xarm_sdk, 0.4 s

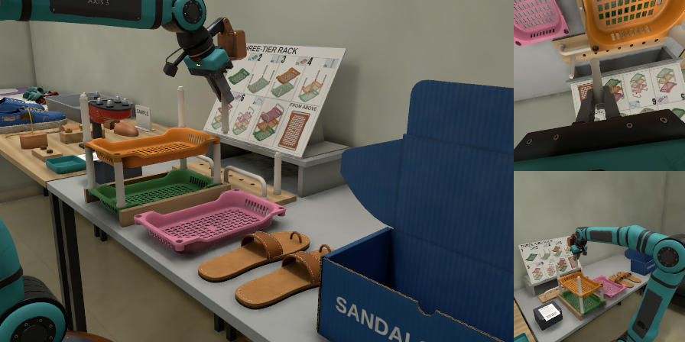R 552 121 1033, 51 13 -85, -26 97 -1, 16. Base. Camera 91 -925 1195, 44 85 -29, 89 -46 1
arm.set_servo_cartesian([552.0, 120.5, 1033.4, -179.7, 31.7, -164.7])
arm.set_gripper_position(124)
base.move(0.0, 0.0, 0.0)

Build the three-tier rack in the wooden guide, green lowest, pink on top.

arm.set_servo_cartesian([529.8, 123.5, 1034.6, -179.7, 31.6, -165.1])
arm.set_gripper_position(0)
base.move(0.0, 0.1, 0.0)
